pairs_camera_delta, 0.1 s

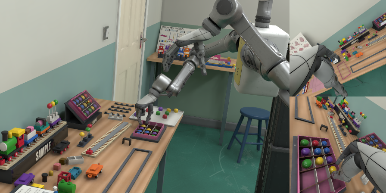R -7 133 2227, -8 95 28, -85 8 -52, 13, tips 15 29 135, 17 68 136, 7 48 70, -11 46 62. L 134 -89 1386, -8 95 29, 99 12 -11, 104, tips 9 10 133, 25 -112 135, 6 -113 135, -11 -113 131. Base. Camera 802, 8 -96 -28

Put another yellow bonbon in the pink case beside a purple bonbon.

R: position x=+0 y=+0 z=+0 grip=+4 thumb thumb_x=+0 thumb_y=-2 thumb_z=+0 index index_x=-1 index_y=+5 index_z=+0 middle middle_x=+0 middle_y=+0 middle_z=+1 ring ring_x=+0 ring_y=+0 ring_z=+1 | L: position x=+0 y=+0 z=+0 rotation rx=+0.0 ry=+0.0 rz=+0.1 | base forward=+0 left=+0 turn_left=+0.0
